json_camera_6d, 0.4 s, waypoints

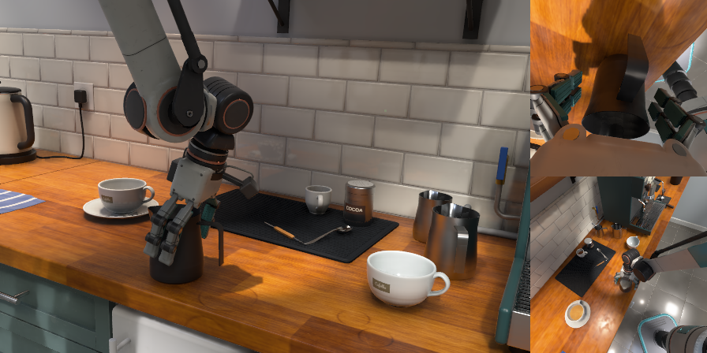R -148 115 912, -33 89 32, -32 21 -92, 120. Camera 391, 4 -97 -24
{"arm": {"position": [-0.148, 0.115, 0.912], "rotation": [0.889, 0.406, -0.212, -0.317, 0.213, -0.924], "gripper": 0.120}}

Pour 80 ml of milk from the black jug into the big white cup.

{"arm": {"position": [-0.147, 0.116, 0.913], "rotation": [0.889, 0.406, -0.211, -0.317, 0.214, -0.924], "gripper": 0.061}}
